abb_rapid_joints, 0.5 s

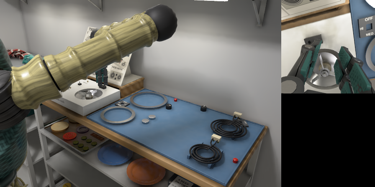R joints 112 25 70 109 -74 -74 108, 654 38 979, 0 1 -100, -51 -86 -1, 38. Torso joints 615. Base. Camera -146 -884 1444, 71 58 -41, 63 -77 0
MoveAbsJ [111.7,25.2,70.0,109.1,-74.1,-73.9,108.5], vmax, fine, tool0;
g_MoveTo 38.2;
Set_torso [614.9];
Set_base [0.0,0.0,0.0];

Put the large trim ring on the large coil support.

MoveAbsJ [112.3,36.6,67.2,110.2,-75.7,-75.6,98.6], vmax, fine, tool0;
Set_base [0.1,0.0,0.0];
